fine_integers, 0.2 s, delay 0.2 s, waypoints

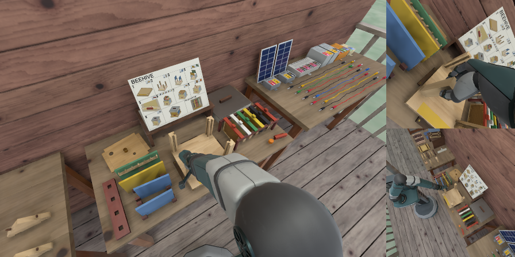R 64 553 169, 19 -1 -98, -23 97 -5, 23, tips 19 28 125, 24 67 125, 5 66 122. Base. Head 70 53. Camera -34 242 874, 21 57 -79, 94 -35 0
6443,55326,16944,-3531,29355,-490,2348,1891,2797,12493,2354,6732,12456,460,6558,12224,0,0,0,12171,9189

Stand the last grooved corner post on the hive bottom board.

6459,55312,16398,-3578,29384,-526,900,2060,5731,11370,2180,5205,11987,469,5247,11663,41,0,-7,12163,9189
